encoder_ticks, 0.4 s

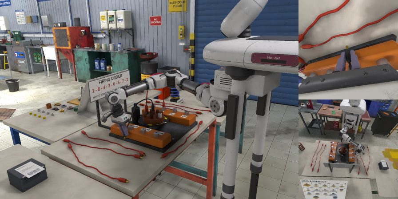R joints 16 100 -101 89 103 -94 162, 716 208 62, -11 -22 -97, 99 -3 -11, 16. Torso joints 620. Base. Camera -256 992 662, 67 -68 -31, -72 -69 -4
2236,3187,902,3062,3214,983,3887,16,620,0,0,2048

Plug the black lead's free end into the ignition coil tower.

2177,3246,909,2931,3257,863,3875,0,621,0,0,2048
